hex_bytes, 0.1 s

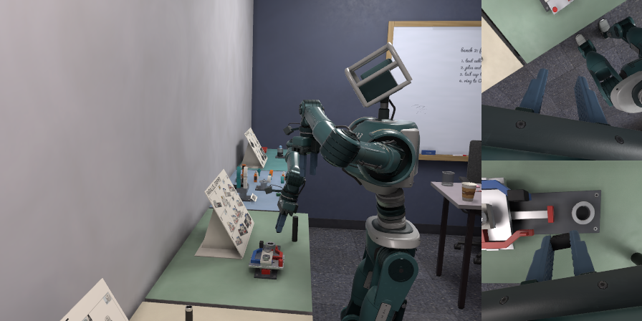R 158 593 1665, -27 96 -1, -5 -1 100, 22. L 227 315 1431, 0 100 0, 80 0 60, 36. Base. Camera 703, 0 19 98, 100 -1 0

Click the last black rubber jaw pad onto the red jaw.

8057298507D47F8894FFF800800800800800800ABB800800800
